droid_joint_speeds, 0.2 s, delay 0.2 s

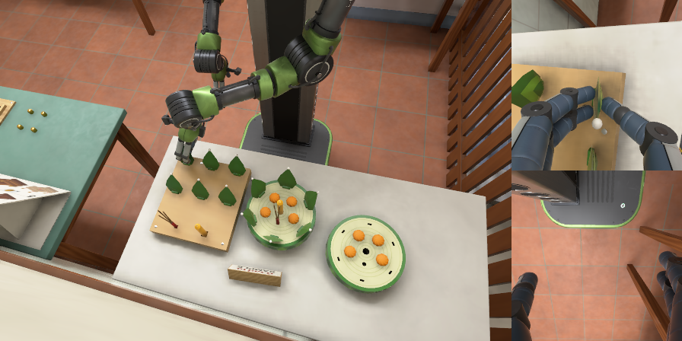R joints -6 -49 110 0 -102 1, 33 -226 742, -1 0 -100, 100 10 -1, 126, tips 0 -75 146, 12 74 147, -12 74 147. L joints -52 16 81 20 -98 46, 403 -215 867, 39 -25 -89, -91 1 -40, 6, tips 0 13 146, 12 -10 147, -12 -10 147. Torso joints 697. Base. Camera 774 187 1713, -39 -19 -90, -25 96 -9

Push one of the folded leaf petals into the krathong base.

[-0.01, 0.00, 0.00, 0.01, 0.00, 0.01, 0.00, 0.000, 0.000, 0.000, 0.000, 0.000, 0.000, 0.000, 0.000, 0.000, 0.00, 0.00, 0.09, 0.00, -0.08, 0.03, 1.00, 0.000, -0.086, -0.050, 0.000, 0.063, -0.041, 0.000, 0.058, -0.036, 0.000, 0.000, 0.000, 0.00]
